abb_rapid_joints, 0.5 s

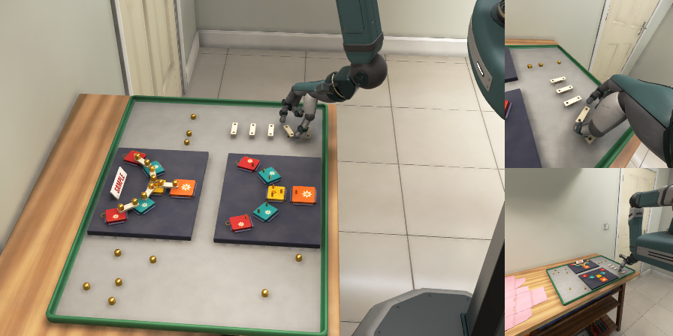R joints 25 75 121 -61 41, 465 -151 34, 39 25 -88, 55 -84 0, 30, tips 15 15 124, 15 77 125, 6 44 74. Torso joints 875. Base. Camera 429 1045 945, 8 -75 -66, -100 -10 -1
MoveAbsJ [24.9,74.6,121.3,-61.1,41.2], vmax, fine, tool0;
g_MoveTo 29.9;
Set_thumb [14.7,15.5,123.9];
Set_index [15.3,77.3,125.2];
Set_middle [6.3,43.5,73.9];
Set_torso [875.1];
Set_base [0.0,0.0,0.0];

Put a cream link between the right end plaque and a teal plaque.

MoveAbsJ [24.9,76.2,119.4,-60.3,40.6], vmax, fine, tool0;
g_MoveTo 28.6;
Set_thumb [15.3,18.0,123.9];
Set_index [15.3,74.8,125.2];
Set_middle [6.3,43.4,73.3];
Set_base [-0.1,0.0,0.0];
